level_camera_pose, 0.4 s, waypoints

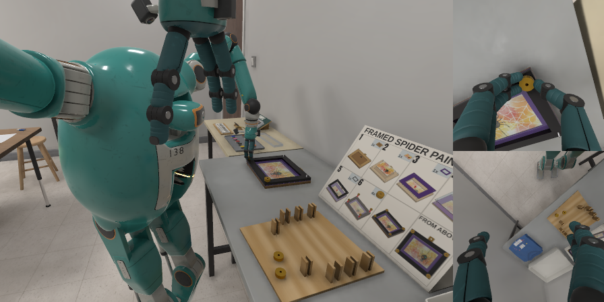R -35 69 302, 0 100 0, 42 0 91, 126, tips 0 -75 146, 12 74 147, -12 74 147. L 111 459 1100, -1 100 -1, 31 1 95, 17, tips 0 16 145, 12 -17 146, -12 -18 146. Base. Camera 1264, 0 37 93, 100 1 0
R491517325500600500542500591126t500500500i500500500m500500500 L528615525499600499531501595017t500500500i500500500m500500500 B500500500

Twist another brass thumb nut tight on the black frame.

L528615525499600500593501538002t500492497i500508497m500508498
